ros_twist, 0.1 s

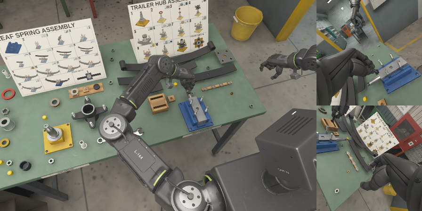R 452 -310 232, 0 0 -100, 91 42 0, 26, tips 13 12 104, 13 66 105, 6 36 62, -8 34 55, -18 33 50. L 509 17 175, -16 -16 -97, -1 99 -16, 0, tips 12 -36 105, 20 -46 106, 5 -48 105, -8 -34 53, -18 -33 48. Base. Camera 41 324 988, 45 -17 -88, -30 -95 3

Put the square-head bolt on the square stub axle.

right_twist: {linear: {x: 0.000, y: 0.000, z: 0.000}, angular: {x: 0.00, y: 0.00, z: 0.00}}
right_gripper: {position: 0.026}
right_thumb: {thumb_x: 0.000, thumb_y: 0.000, thumb_z: 0.000}
right_index: {index_x: 0.000, index_y: 0.000, index_z: 0.000}
right_middle: {middle_x: 0.000, middle_y: 0.000, middle_z: 0.000}
right_ring: {ring_x: 0.000, ring_y: 0.000, ring_z: 0.000}
right_little: {little_x: 0.000, little_y: 0.000, little_z: 0.000}
left_twist: {linear: {x: -0.081, y: -0.053, z: -0.160}, angular: {x: -0.15, y: 0.25, z: -0.07}}
left_gripper: {position: 0.000}
left_thumb: {thumb_x: 0.000, thumb_y: 0.000, thumb_z: 0.000}
left_index: {index_x: 0.000, index_y: 0.000, index_z: 0.000}
left_middle: {middle_x: 0.000, middle_y: 0.000, middle_z: 0.000}
left_ring: {ring_x: 0.000, ring_y: 0.000, ring_z: 0.000}
left_little: {little_x: 0.000, little_y: 0.000, little_z: 0.000}
cmd_vel: {linear: {x: 0.000, y: 0.000}, angular: {z: 0.00}}
